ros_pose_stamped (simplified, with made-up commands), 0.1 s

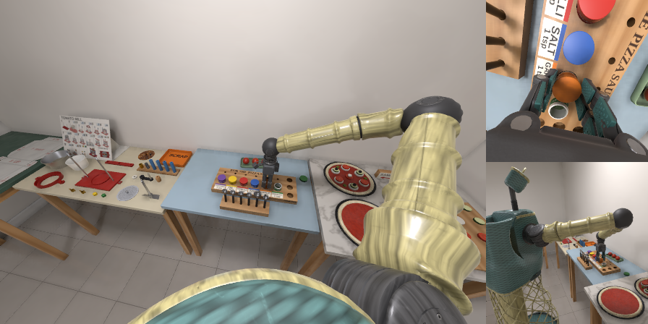R 619 -398 76, 1 0 -100, 82 -57 1, 45. Base. Head -24 41. Camera 127 -36 741, 69 -31 -66, -41 -91 0
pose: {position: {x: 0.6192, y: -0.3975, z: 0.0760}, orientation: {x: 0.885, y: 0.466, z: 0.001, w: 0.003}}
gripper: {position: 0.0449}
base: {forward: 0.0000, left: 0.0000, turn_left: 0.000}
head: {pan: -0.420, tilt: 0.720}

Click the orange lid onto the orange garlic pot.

pose: {position: {x: 0.6194, y: -0.3981, z: 0.0696}, orientation: {x: 0.885, y: 0.466, z: 0.002, w: 0.004}}
gripper: {position: 0.0337}
base: {forward: -0.0001, left: 0.0000, turn_left: 0.000}
head: {pan: -0.419, tilt: 0.720}
